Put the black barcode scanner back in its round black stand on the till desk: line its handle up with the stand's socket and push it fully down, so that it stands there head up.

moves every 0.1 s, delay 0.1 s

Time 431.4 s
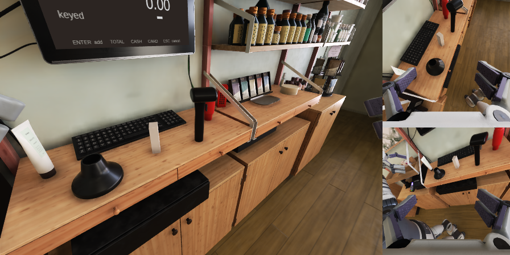C529 R537512283430555545570541558120e622526236 L440515295535571561583506445120e373519241

hold
R498501505
R496502512500501499500
R491505524501504497500
R487507535502506495496
R483509546503508494500
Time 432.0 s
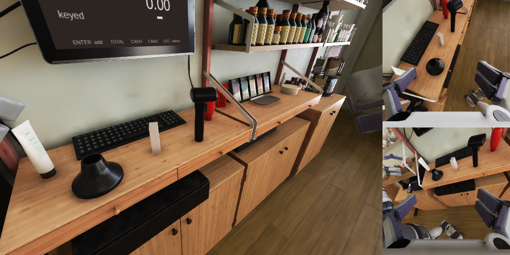C529 R534514291434557548574538556120e620523242 L440515295535571561583506445120e373519241

R481509553503510493494
R479510556504512492500
R479510557505513491500e472483543
R479510557505513490500
R480510557505513490495
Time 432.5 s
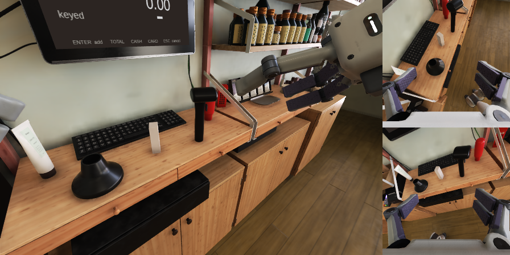C529 R524519318452563561587524543114e608514262 L440515295534571561583506445120e373519241

R479510558506514490500
R479510558506514490500e458487535
R479510557505513491500
R480510557505512492497
R481510554505510492500
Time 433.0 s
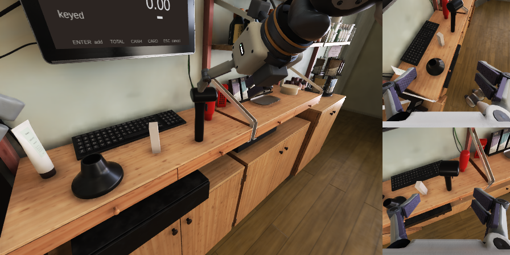C529 R514524345476565572596508526106e588507279 L440515295534571561583507445120e373519241

R482509549504509493500e458499521
R486507539503506496500e466503517
R490505528503504498500
R494502517
hold
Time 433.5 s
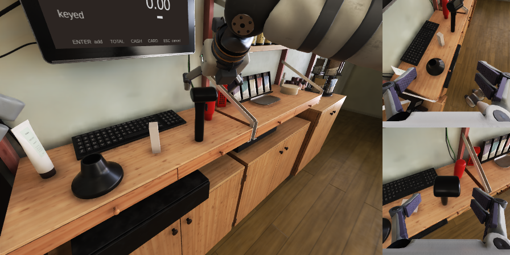C529 R508527362487563576599500517106e572507286 L440515295534571561583507445120e373519241

hold
hold
R501500501
R499504505
R498509511500500500497
